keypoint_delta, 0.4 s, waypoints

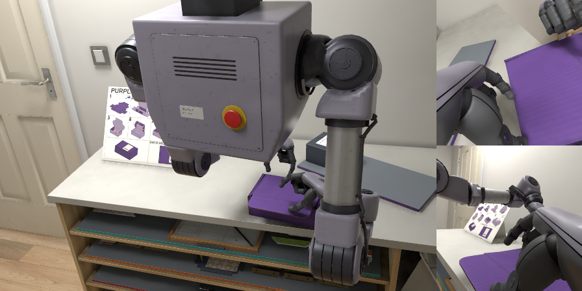R 140 714 1012, -71 63 31, -16 -58 80, 38, tips 15 10 124, 24 82 125, 5 44 74, -11 40 66, -27 38 60. L 138 734 1192, -10 97 -22, -96 -3 28, 37, tips 15 -11 124, 24 -83 126, 5 -44 74, -11 -40 66, -27 -38 60. Base. Camera 829, -4 47 88, 100 9 0

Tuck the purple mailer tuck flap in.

R500500500500503496499498503t499498500i500500500m500500500r500500500l500500500 L503512500500499501500499501t501500500i500500500m500500500r500500500l500500500 B500500500
